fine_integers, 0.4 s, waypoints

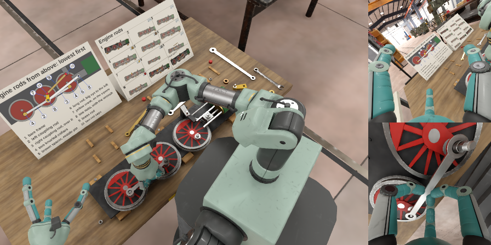R 358 71 63, -5 -3 -100, -97 22 4, 7, tips 0 -19 132, 8 6 131, -4 5 132. L 459 308 318, 68 -73 -7, -74 -68 -1, 142, tips 0 82 147, 71 -41 147, -71 -41 147. Base. Camera 21 327 1071, 31 -44 -84, -82 -57 0
35767,7085,6263,19236,-24103,-79,732,0,-1862,13234,772,649,13067,-393,487,13197,45906,30791,31753,18003,-8038,16890,14210,0,8201,14657,7109,-4103,14653,-7108,-4104,14653,0,0,0

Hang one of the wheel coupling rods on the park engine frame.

35768,7064,5130,19235,-24119,-73,0,0,-355,12203,-379,-233,11881,328,-1008,12274,45899,30788,31757,18001,-8052,16901,14210,0,8202,14656,7111,-4104,14652,-7110,-4105,14652,-13,0,3
